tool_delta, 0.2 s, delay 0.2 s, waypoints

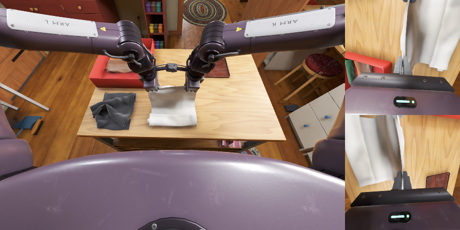R 67 467 400, -14 94 31, 0 -31 95, 4. L -74 467 402, 14 94 31, 0 31 -95, 3. Base. Head 0 63. Camera 603, 0 89 46, 100 0 0

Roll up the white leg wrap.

R503465478500500500499 L503535478504500500501 B500500500
